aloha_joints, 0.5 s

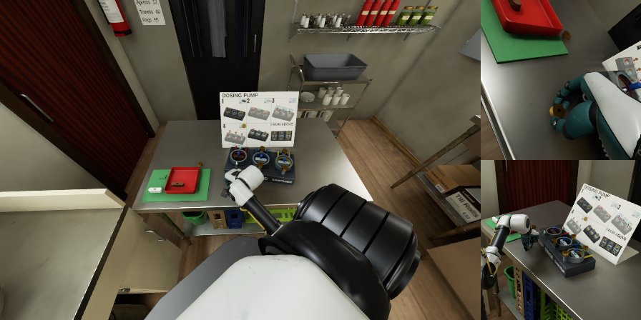R joints -14 10 120 5 -69 9, 369 -274 16, 0 0 -100, 100 -6 0, 17, tips 15 31 124, 24 64 125, 6 63 125, -10 42 56, -22 42 51. Torso joints 444. Base. Head -40 50. Camera 49 -53 683, 49 -41 -77, -64 -77 0
[-0.239, 0.183, 2.091, 0.084, -1.207, 0.156, 0.18, 0.015, 0.031, 0.124, 0.024, 0.064, 0.125, 0.006, 0.063, 0.125, -0.010, 0.042, 0.056, -0.022, 0.042, 0.051, 0.444, 0.000, 0.000, 0.000, -0.698, 0.872]

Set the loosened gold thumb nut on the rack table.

[-0.233, 0.182, 2.086, 0.084, -1.208, 0.154, 0.03, 0.015, 0.037, 0.122, 0.023, 0.060, 0.124, 0.006, 0.059, 0.124, -0.010, 0.042, 0.057, -0.022, 0.042, 0.051, 0.444, 0.000, 0.000, 0.000, -0.697, 0.872]
